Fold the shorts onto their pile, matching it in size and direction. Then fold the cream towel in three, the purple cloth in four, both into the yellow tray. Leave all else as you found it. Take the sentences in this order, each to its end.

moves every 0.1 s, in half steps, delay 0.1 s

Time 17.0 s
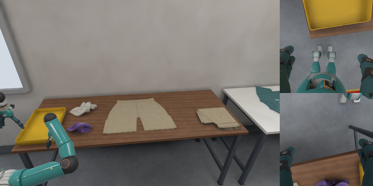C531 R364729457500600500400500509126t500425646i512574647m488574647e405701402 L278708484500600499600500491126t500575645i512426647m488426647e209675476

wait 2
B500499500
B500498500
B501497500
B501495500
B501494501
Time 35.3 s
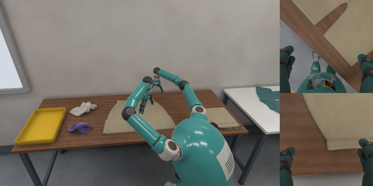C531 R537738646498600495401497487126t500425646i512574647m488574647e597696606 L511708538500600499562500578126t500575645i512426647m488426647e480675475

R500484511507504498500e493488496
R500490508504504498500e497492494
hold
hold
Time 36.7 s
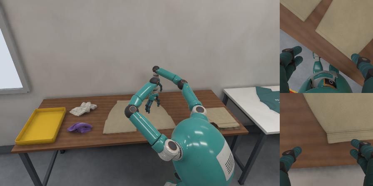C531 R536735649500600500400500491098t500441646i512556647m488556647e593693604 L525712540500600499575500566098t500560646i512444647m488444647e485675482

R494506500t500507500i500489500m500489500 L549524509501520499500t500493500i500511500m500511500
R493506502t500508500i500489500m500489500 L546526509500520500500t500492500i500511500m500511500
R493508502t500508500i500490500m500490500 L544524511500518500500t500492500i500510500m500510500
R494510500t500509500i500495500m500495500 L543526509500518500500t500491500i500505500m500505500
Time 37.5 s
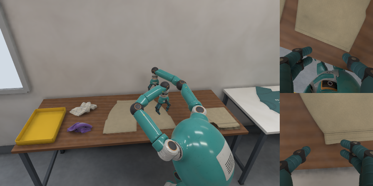C531 R533738650500600500400500491060t500460646i512536647m488536647e591695604 L545723544500600499591500542060t500541646i512464647m488464647e493680494

R496512502t500503500i500498500m500498500 L534532507501520499500t500497500i500502500m500502500
R493512502500498500500i500503501m500503501 L531532507500520500500t500489499i500505500m500505500
R493514502 L533534509500518500500t500501501i500495501m500495501
R493514502 L531534507501518501500t500502500
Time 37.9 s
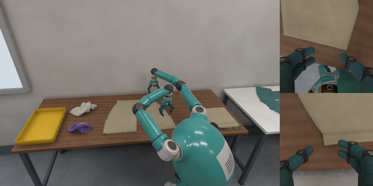C531 R532741650500600500401500490051t500464645i512532646m488532646e590696604 L553730546500600500596500528048t500534645i512469646m488469646e496683498

R493514502 L529534504500518500500e516508515
R493516502 L527534506500514500500t500502500e512514514
R493518502 L526536505500510500500e511520515
R493522502 L526540505501506499500e511520515
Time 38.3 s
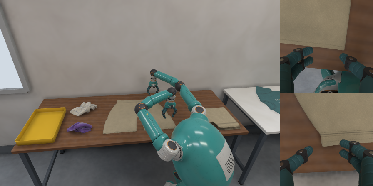C531 R530744650500600500401500490054t500464646i512535647m488535647e588697604 L559737547500600500599500516054t500536645i512465647m488465647e500686502

R493526502 L523544505501504499500
R493530502 L521548503500504500500
R493532502 L519550503
R493534502 L519550503500502500500
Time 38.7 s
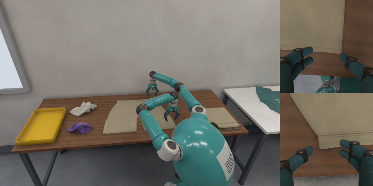C531 R529750651500600500401500490054t500464646i512535647m488535647e587700604 L564747548500600500599500512054t500536645i512465647m488465647e503691506

R493530502 L516546504500504500500
R496520502 L510530501
hold
hold
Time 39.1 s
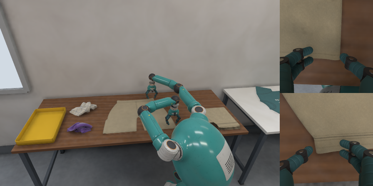C531 R528756651500600500401500490054t500464646i512535647m488535647e586703604 L568756548500600500599500510054t500536645i512465647m488465647e505696508

hold
hold
hold
L499500501
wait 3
R500502500 L500502500
R499506499 L500506500
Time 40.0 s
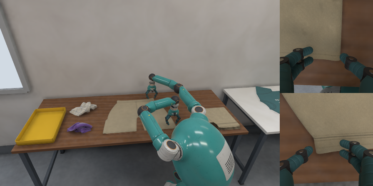C531 R528756651500600500401500490054t500464646i512535647m488535647e586703604 L567756549500600500599500510054t500536645i512465647m488465647e504696508

R499510499 L500510500
R499512501 L500512500
R499512501 L501512499
R499512499 L501512499
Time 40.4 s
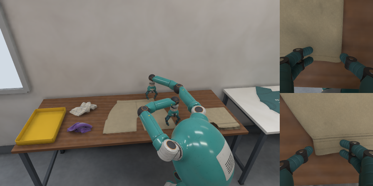C531 R527758651500600500401500490054t500464646i512535647m488535647e586704605 L567758548500600500599500510054t500536645i512465647m488465647e504697508

R499512499 L500512500
R499512501 L500512500
R497512500 L500512500
R499510499503500500500 L500512500
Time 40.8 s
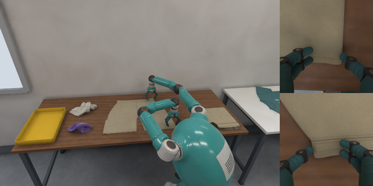C531 R527761651500600500401500490054t500464646i512535647m488535647e586705605 L568761548500600500599500510054t500536645i512465647m488465647e504699509

R500506500
R501502501500500500500
hold
hold
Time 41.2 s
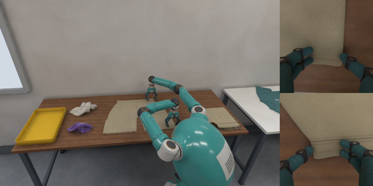C531 R527762651500600500401500490055t500464646i512535647m488535647e586706605 L568762548500600500599500510054t500536645i512465647m488465647e504699509

R500502500 L500500500
R500504500 L500504500
R500506500 L500506500
R500508500 L500506500
R500508500 L500506500
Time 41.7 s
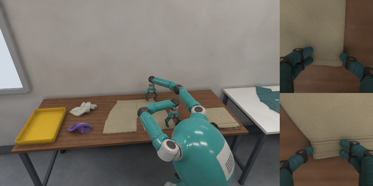C531 R527763651500600500401500490054t500464646i512535647m488535647e586706605 L567763548500600500599500510055t500536645i512465647m488465647e504700509

Ri500501500m500501500 L500508500
L500508500
R500508500
hold
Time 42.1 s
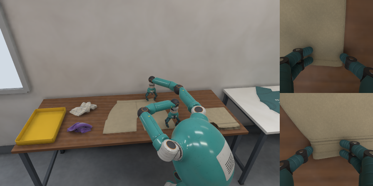C531 R527763651499600501401499490054t500464646i512535646m488535647e587706605 L568763548500600500599500510055t500536645i512465647m488465646e504700509

hold
Rt500505500i500496500m500495500 Lt500495500i500505500m500505500
R497508500i500495500 L497506500
R496508499t500505500 L494506500t500495500
R497508500t500505499i500496500m500495500 L494506500t500495500i500505500m500505500
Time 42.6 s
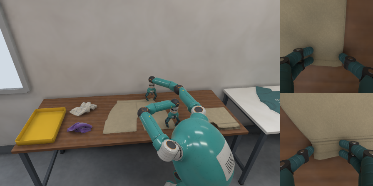C531 R526763651499600501401499490049t500467646i512533646m488533646e586706605 L567763548499600500599501510050t500533646i512466647m488466646e504700509

R497508500t500505500i500496501 L496506499t500495500i500505500m500505500
R497508500t500505500i500496501m500495501 L496506499t500495500i500505500
R497508500t500505500i500496500 L496506499t500495500i500505500m500504500
R497508500t500505500i500495500m500495500 L497508500t500495500i500505500m500504500
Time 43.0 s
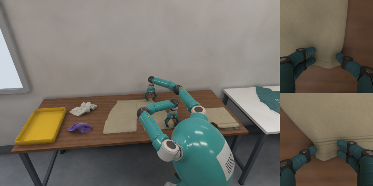C531 R525763651499600500401499490040t500472646i512529646m488529646e585707605 L566763548499600500599501510040t500528646i512471646m488471646e503700509

R497508500t500505500i500495500m500494500 L496506502t500495500i500505500m500504500
R497508500t500505500 L494506500t500495500m500504501
R497508500t500505500i500496500m500495500 L496508499t500495500i500504500m500504501
R497508500t500505500i500496500m500495500 L496506499t500495500i500504501m500504501
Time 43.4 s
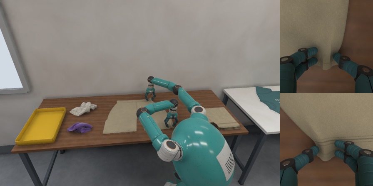C531 R524763651499600501401499490030t500477646i512524646m488524647e584707604 L565763548499600500599501510030t500522646i512475646m488475646e502700508

R497508500t500506500i500496500m500495500 L496506499t500495500i500504501m500504501
R497508500t500506500i500496501m500495500 L494508500t500495500i500505500m500505500
R497508500t500506500i500496501m500495500 L496508499t500494500i500506500m500505500
R497508500t500506499i500496500m500495500 L496508499t500494500m500505500
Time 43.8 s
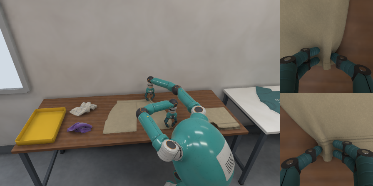C531 R523763651499600501401499490020t500483646i512520646m488520647e582707604 L564763548499600500599501510020t500516646i512479647m488479647e501700508

R497510500t500506499i500495500m500495500 L496506499t500494500i500505500m500505500
R497510500t500506500i500495500m500495500 L496506499t500494500i500505500m500505500
R497508500t500505500m500495500 L497508500t500494499i500505500m500505500
R497508500t500505500i500496500m500495500 L494508500t500493499i500505500m500505500
